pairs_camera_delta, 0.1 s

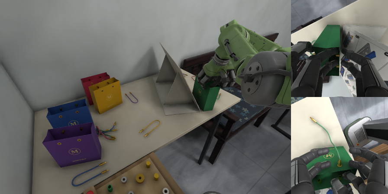R 379 -57 713, 4 89 44, 16 43 -89, 44, tips 18 -31 131, 18 30 130, -18 30 130, -18 -30 130. L 299 -63 695, -4 56 83, -99 10 -11, 6, tips 18 12 146, 18 -11 146, -18 -10 146, -18 12 146. Base. Camera 509, -2 -81 -59

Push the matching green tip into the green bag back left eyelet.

R: position x=+0 y=+0 z=+0 grip=-1 thumb thumb_x=+0 thumb_y=+1 thumb_z=-1 index index_x=+0 index_y=+0 index_z=+0 middle middle_x=+0 middle_y=+0 middle_z=+0 ring ring_x=+0 ring_y=+1 ring_z=+1 | L: position x=+0 y=+0 z=+0 grip=+11 thumb thumb_x=+0 thumb_y=+5 thumb_z=+0 index index_x=+0 index_y=-6 index_z=+1 middle middle_x=+0 middle_y=-6 middle_z=+0 ring ring_x=+0 ring_y=+5 ring_z=+0
